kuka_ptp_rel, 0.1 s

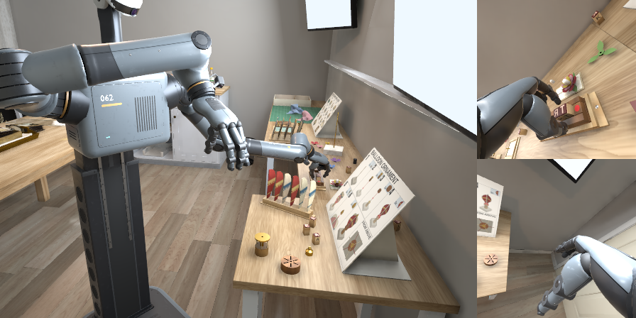R joints 96 47 -66 104 -111 89 -103, 504 38 383, 0 0 -100, 100 0 0, 96, tips 17 -13 122, 29 106 123, 6 107 125, -18 107 121. L joints -9 38 34 67 4 -46 23, 281 830 49, -18 27 -94, -55 -82 -13, 23, tips 17 -19 124, 26 -73 125, 6 -44 75, -13 -40 66. Torso joints 686. Base. Camera 1040 -440 632, -67 66 -34, 69 72 2

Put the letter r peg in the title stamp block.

L: PTP_REL {A1 0.00, A2 0.20, A3 0.25, A4 0.56, A5 0.32, A6 -0.75, A7 -0.03}
L: GRIP(22.0)
